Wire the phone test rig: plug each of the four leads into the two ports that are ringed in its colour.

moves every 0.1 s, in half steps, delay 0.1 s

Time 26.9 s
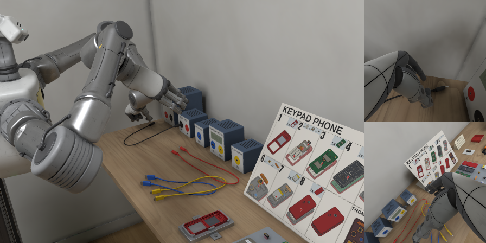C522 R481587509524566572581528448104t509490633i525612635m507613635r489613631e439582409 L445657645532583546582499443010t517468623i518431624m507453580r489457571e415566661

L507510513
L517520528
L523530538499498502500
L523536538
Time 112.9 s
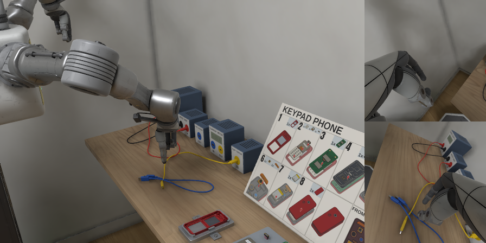C522 R472648531487599490502510599009t516533634i516569635m507547580r489544571e448548445 L385561620508600497513496401010t517468622i518431623m507453580r489457571e365481671

R481510501510512535500
R481514501512512536500
R483516502513510535500
R487516499510508531500
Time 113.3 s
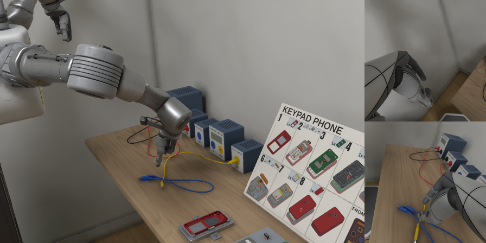C522 R468651532462593500509503600009t516533634i516569635m507547580r489544571e450552447 L385561620508600497512496401010t517468622i518431623m507453580r489457571e365481671

R488514500508504523500
R493514501506502515500
R495514502504502509500
hold
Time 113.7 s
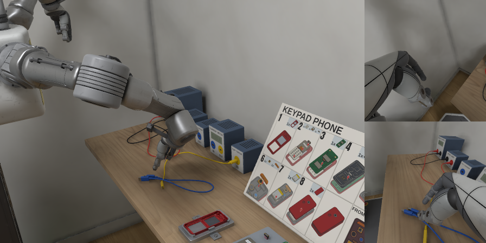C522 R466654532451587505511500599009t516533634i516569635m507547580r489544571e452557448 L385561620508600497512496401010t517468622i518431623m507453580r489457571e365481671

hold
hold
R471502502t500502500i500498500
R448508503497498496500t501505499i500496499m500500499r500500499
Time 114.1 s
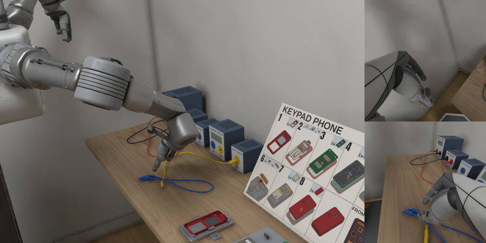C522 R464655532451587506511500599008t516533635i516569636m507547580r489544571e451557448 L386561620508600497513496401010t517468622i518431623m507453580r489457571e365481671

R432520503497498489500t500502500i500499500m499500500r500499500
R429530504498498487500m499500500r500500501
R445538504499500490500r500500501
R471540502499500493500
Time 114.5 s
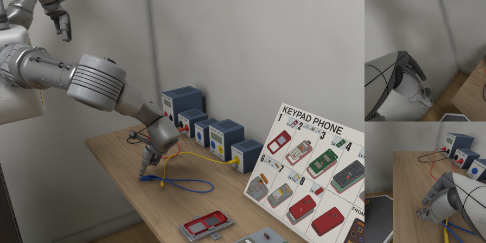C522 R452661532457590503510501600006t516535634i517567635m506547580r489543572e450557446 L385561620508600497513496401010t517468622i518431623m507453580r489457571e365481671

R490532501
R496520503
R497508501
hold
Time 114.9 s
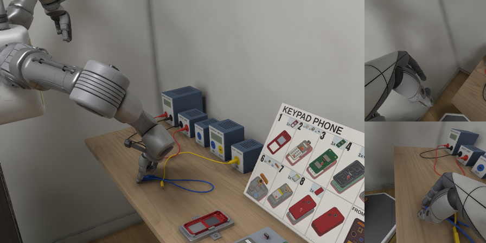C522 R451665533458591503510501600006t516535634i517567635m506547580r489543572e450560447 L385561620508600497513496401010t517468622i518431623m507453580r489457571e365481671

Rt500504500i500497500
Rt501505500i501496500
Rt501506500i501495500
Rt501507499i500496500
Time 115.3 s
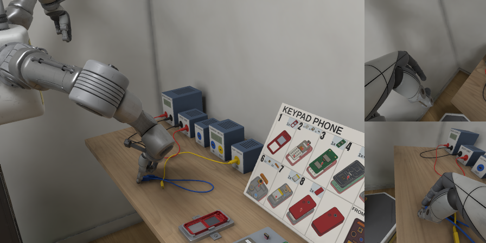C522 R451665532458591503510501600002t516537635i518563636m506547580r489543572e450560446 L385561620508600497512496401010t517468622i518431623m507453580r489457571e366481671

Rt501507499i500496500m501500500
Rt501506499i500496500
Rt501505500i501495500
Rt500502499i500498499r500500499
